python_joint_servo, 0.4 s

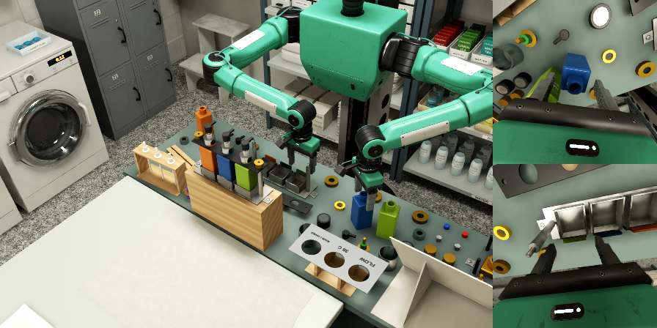R joints 89 6 -94 95 -91 85 89, 501 100 75, 0 1 -100, 0 -100 -1, 72. L joints 116 60 -123 107 -81 77 6, 553 357 114, 0 0 -100, -60 -80 0, 72. Torso joints 620. Base. Camera 1535 810 1162, -56 -52 -65, -64 77 -7
right.servo_j([1.558, 0.106, -1.644, 1.656, -1.589, 1.487, 1.548])
right.gripper.move(0.072)
left.servo_j([2.028, 1.042, -2.143, 1.876, -1.408, 1.339, 0.111])
left.gripper.move(0.072)
torso.move(0.620)
base.move(0.000, 0.000, 0.000)

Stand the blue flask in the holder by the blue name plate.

right.servo_j([1.667, 0.180, -1.540, 1.716, -1.469, 1.593, 1.493])
left.servo_j([1.986, 1.040, -2.147, 1.876, -1.440, 1.301, 0.121])
